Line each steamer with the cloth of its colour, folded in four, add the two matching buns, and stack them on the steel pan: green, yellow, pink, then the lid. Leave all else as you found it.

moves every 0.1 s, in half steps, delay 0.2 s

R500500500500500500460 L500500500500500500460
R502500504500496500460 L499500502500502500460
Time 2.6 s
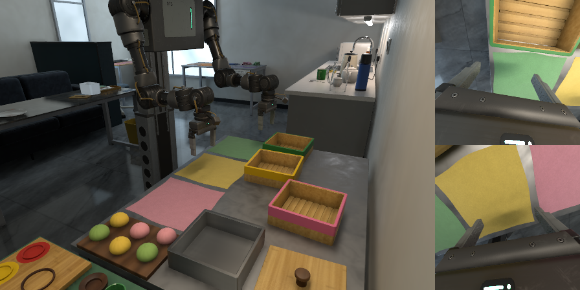C522 R481610507500600500441500420110e421565555 L556610582500600500441500420110e505558641

R504502508500492500460 L495502503500506500460
R509504518500484500460 L491504508500512500460
R513506524500476500460 L487506510500520500460
R518506531500470500473 L485506511500526500468
R520508535500466500500 L483508514500528500500
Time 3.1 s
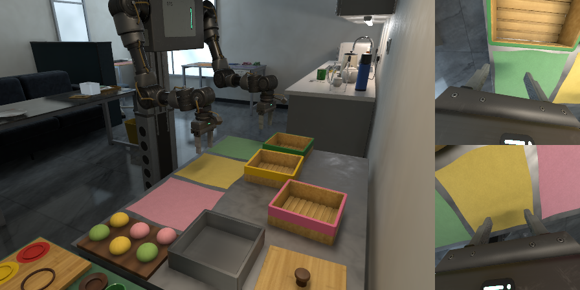C522 R483611511500600500450500413054e421565556 L554611583500600500434500425060e504559642

R518508534500466500500 L483510514500526500500
R517508536500464500500 L481510513500526500500
R520508535500464500500 L481508513500528500500
R520508535500466500500 L481508513500528500500
R520508535501466498500 L483508514500528500500
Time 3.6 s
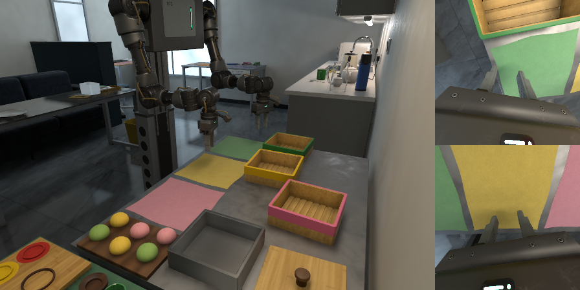C522 R488613520500600500480500402041e422565559 L549613587500600500417500444042e499562646

R520508535501466498500 L483508514500528500500
R520508535500464500500 L481508513500528500500
R518508534500466500500 L481510513502526501500
R518508534500466500500 L482508511500526500500
R518508534500466500500 L481508513500528500500
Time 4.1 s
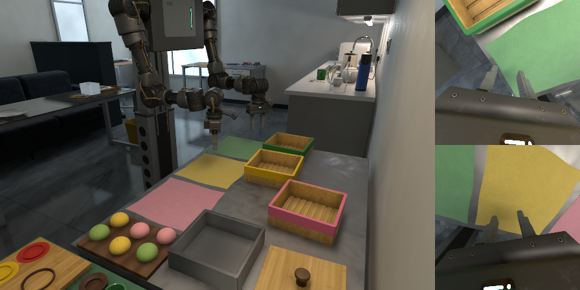C522 R494616530500600500515500401041e424565562 L544616590500600500405500470042e495564650

R520508535500466500500 L481508513500528500500
R520508535500464500500 L483508514500528500500
R520508535500464500500 L483510514500528500500
R518508534501466498500 L482508511500528500500
R520508535501466498500 L482508511500526500500
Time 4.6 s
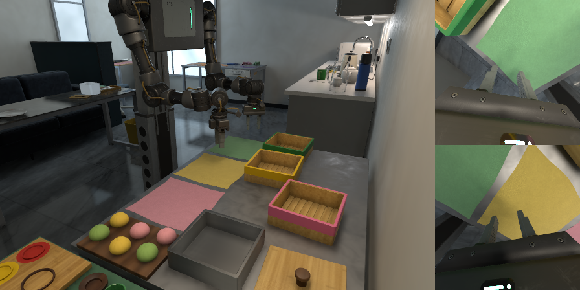C522 R499618540500600499546500411041e427565562 L539618594500600500400500496042e491565654

R520508535500466500500 L481508513502526501500
R518508534500466500500 L481508513500528500500
R518508534502466501500 L481508513500528500500
R520508535500466500500 L483510514500528500500
R520508535500466500500 L484508513500526500500
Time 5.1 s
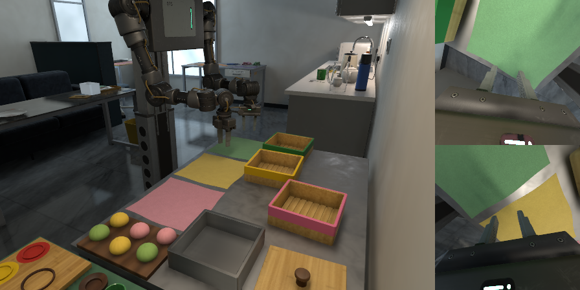C522 R504620548500600500570500428041e430563563 L535620597500600500402500519042e487567657

R518508534500466500500 L481508513500526500500
R517506533501468498500 L482508511500526500500
R514506527501472498500 L487508510500522500500
R510504519500480500500 L491506508502514501500
R507502511500490500500 L495502503502508501500
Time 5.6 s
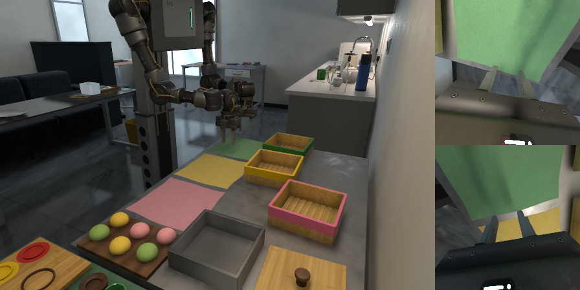C522 R508622557500600500588500452041e434562562 L531622600501600500409501541042e484567660

L497500500
hold
hold
L500500500
R501506498 L502506501
R503512497 L504512501
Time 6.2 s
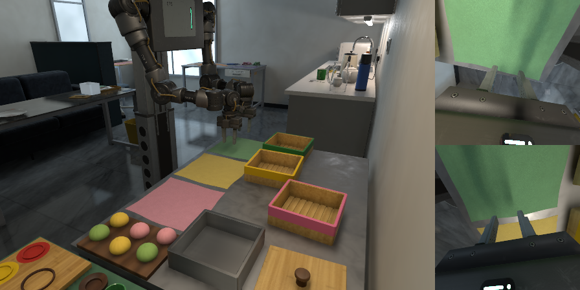C522 R509623558500600500590500456041e435561562 L530623601500600501410500544042e483568660

R504524495 L507522504
R505532494 L510532503497500500500
R506536492502500501500 L512538505
R506536492 L512536505
R505526497 L509526505
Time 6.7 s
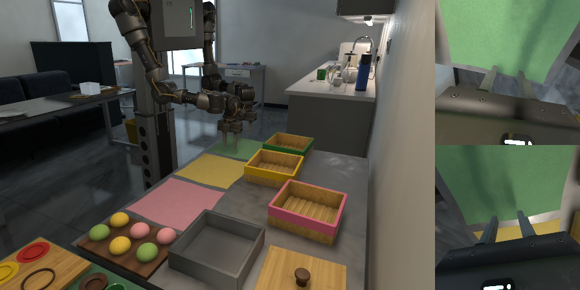C522 R510629557499600500590501456041e437560558 L532629601500600500410500544042e487567662

R503516497 L506516502
L503506500
R498502499 L500502500
hold
hold
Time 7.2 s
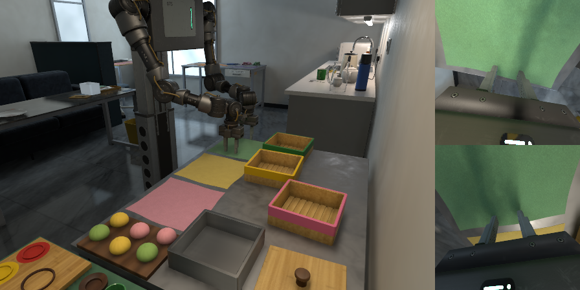C522 R511634556499600500590501456041e439559555 L533634602500600499410500544042e489567663

hold
R500502500 L499502502
R500504500 L499504502
R500504500 L500506500
R500504500
R500506500 L500504500
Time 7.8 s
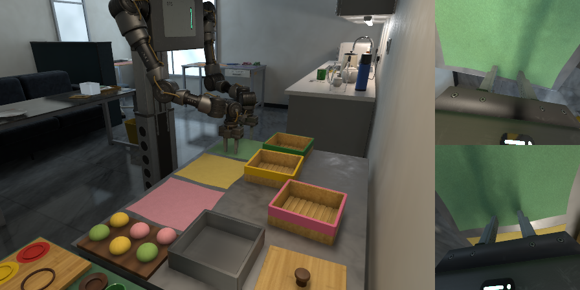C522 R511634556499600500590501456041e439559555 L533634602500600499410500544042e490567663

R500506500 L500506500
R500506500 L500506500
R500506500 L500506500
R500506500 L499506502
R500506500 L500504500
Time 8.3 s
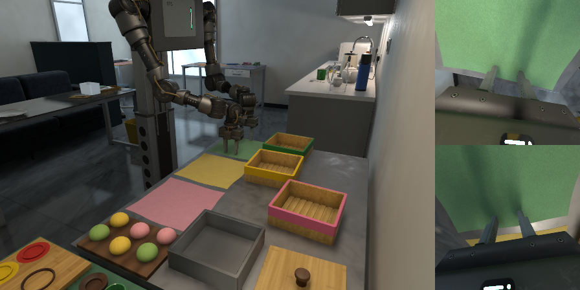C522 R511636556499600500590501456041e439559555 L533636602500600499410500544042e491567663

R499506502 L500506500
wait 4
L500504500
hold
hold
R499506502500500500490 L500504500500500500490
R499506502500500500490 L500506500500500500490
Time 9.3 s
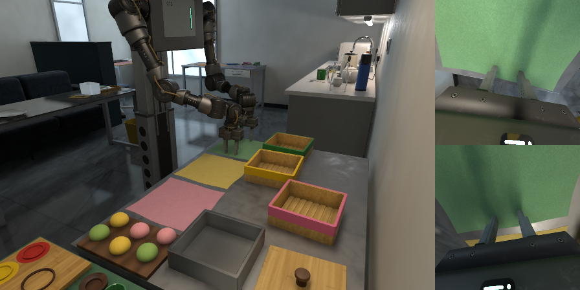C522 R511636556500600500590500456041e439559555 L533636602500600500410500544042e491567663

R500506500502500501490 L500506500500500500490
R498506499502500501490 L500504500500500500490
R498506499500500500490 L502504501500500500490
R498506499500500500490 L502506501500500500490
R497506500500500500490 L500506500500500500490
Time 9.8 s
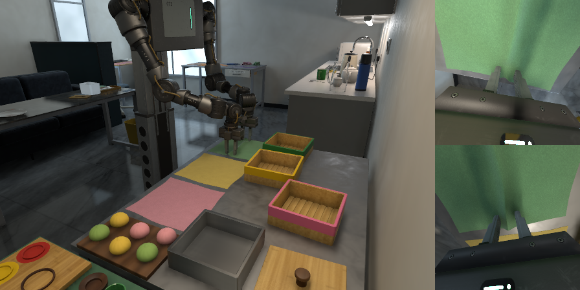C522 R511636556500600500590500456022e439559554 L533636602500600500410500544023e491567663

R497506500502500501490 L500504500500500500490
R498506499502500501494 L502504501500500500493
R498506499500500500494 L502506501500500500495
hold
hold
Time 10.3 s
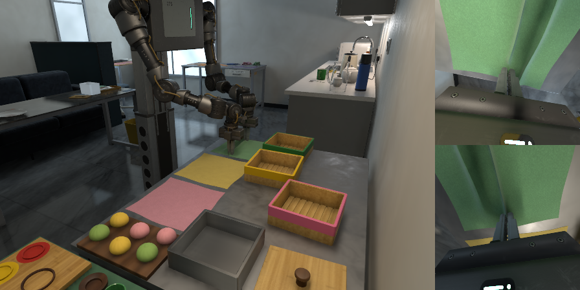C522 R511636556500600500590500456002e439559555 L533636602500600499410501544002e491567664

R498506499502500501495
hold
hold
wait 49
Re504498493
Re513490479
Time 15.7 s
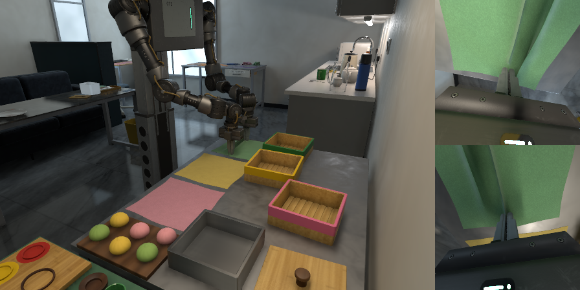C522 R511636556500600501590500456002e439559555 L533636602500600499410501544002e491567664

R500506500e519484469
Re524480465
Re526478467
Re527474465
Re529472466
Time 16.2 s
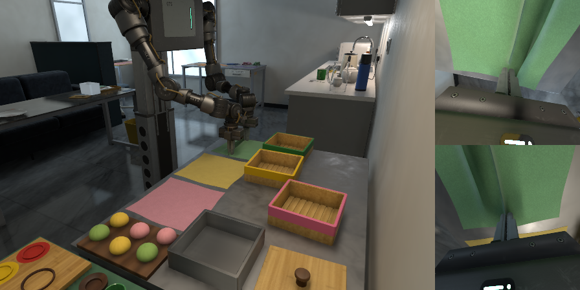C522 R511636556500600500590500456002e444555548 L533636602500600499410501544002e491567664

Re529472469
Re529470472
Re530470473
Re531468476
Re528470479
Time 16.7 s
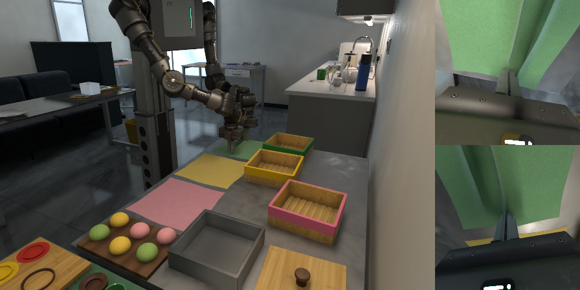C522 R511636556500600500590500456002e452547540 L533636602500600499410501544002e491567664

Re527468484
Re527470486
Re529468488
Re528470489
Re526470494
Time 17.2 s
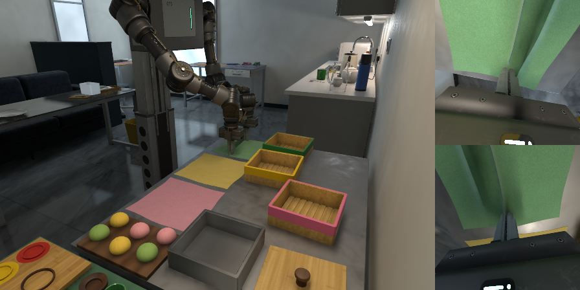C522 R511636556500600500590500456002e460539535 L533636602500600499410501544002e491567664

Re527468496
Re528468498
Re527470499
R498504499e521474500 L499502502
R498496499e511482496 L499496502
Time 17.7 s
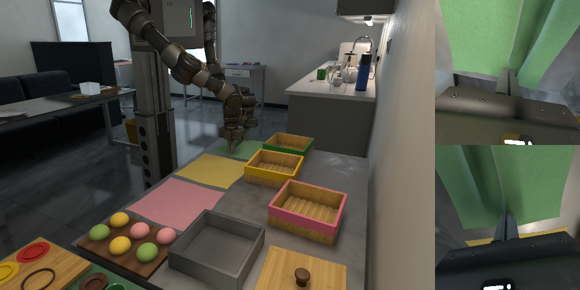C522 R511636556500600500590500456002e467530534 L533636602500600499410501544002e491567664

R498486499e505486488 L502486501
R498470499 L503470500
R500458497 L501458498
R503454497 L501454498
R504458498 L506458500
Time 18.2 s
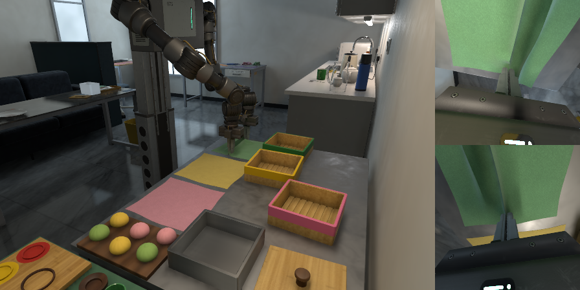C522 R511632556500600501590500456002e468525529 L534632602500600499410500544002e488567662

R507458498 L507460498
R508460496 L510460498
R511462493 L511462496
R514464493 L515462492
R519464490 L519464490502500501500
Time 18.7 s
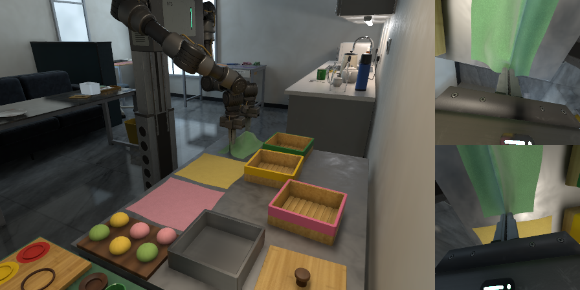C522 R513619555500600501590500456002e470519525 L536619601500600499410501544002e485567657

R524464487497500500500 L526464488
R529466485 L530466486
R531468485 L531468485
R533470483 L534470484
R531474485 L531474485
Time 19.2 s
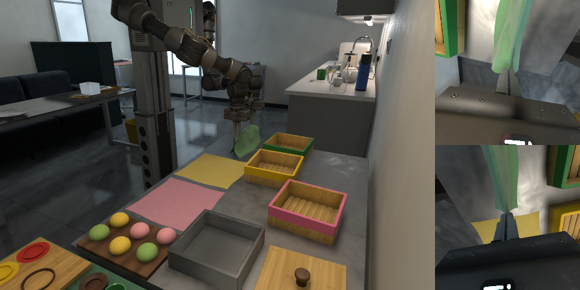C522 R519611552500600500590500456002e473513525 L542611598499600500410500544002e488565649

R523482488 L523482488
R515490492 L514492493
L504496498
hold
hold
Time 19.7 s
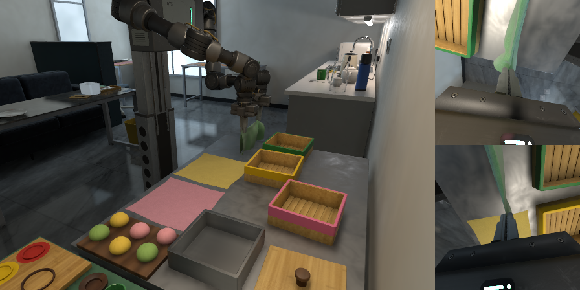C522 R525606549500600500590500456002e476510527 L548606595499600500410499544002e493563645

L500500500
hold
hold
hold
hold
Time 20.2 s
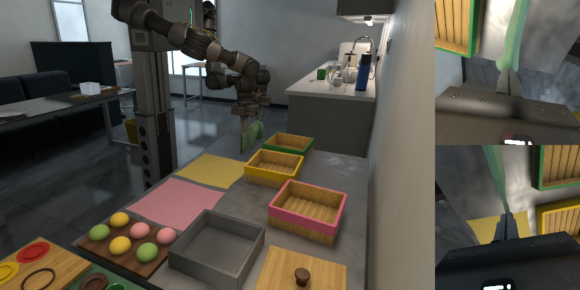C522 R525606549500600500590500456002e476510527 L548606595500600500410500544002e492563645

hold
hold
hold
hold
hold
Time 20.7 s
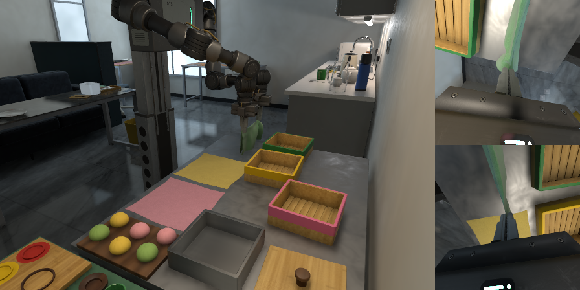C522 R525606549500600500590500456002e476510527 L548606595500600500410500544002e492563645

hold
hold
hold
hold
R494502500498500499500 L496502502500500497500
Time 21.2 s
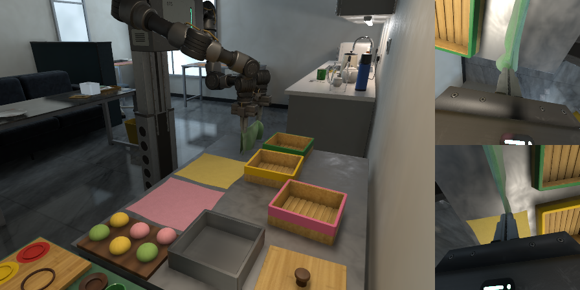C522 R525606549500600500590500456002e476510527 L548606595500600500410500544002e492563645

R489504504497500495500 L489506504498500496500
R478510507495500490500 L479510509496498492500
R471514509495500488500 L471514512493498486500
R466516513495500485500e472514468 L467516514493500484500
R466516513493500484500 L467518514493500484500
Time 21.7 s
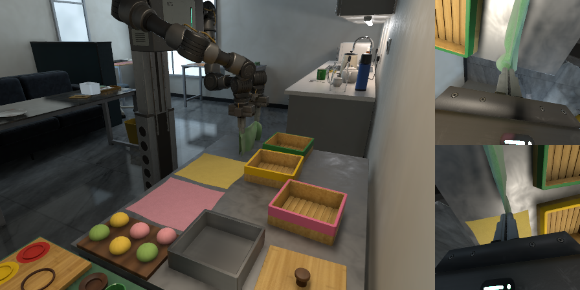C522 R521608550506600497590493456002e472512522 L544608596506600497410507543002e489565652

R467520514492500485500 L470520514493500484500
R468522512492500485500 L470520514492500485500
R470520511493500484500 L470520514490500484500
R467522514493500484500 L468522512490500484500
R467522514492500485500 L467524514492500485500
